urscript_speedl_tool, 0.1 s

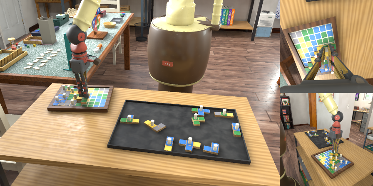R -257 594 1012, 1 100 0, -21 0 -98, 11. Camera 668, 0 51 86, 100 0 0

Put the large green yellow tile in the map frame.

speedl(in_tool([-0.003, 0.006, 0.050, 0.00, 0.00, 0.00]), a=5)
rq_move(255)
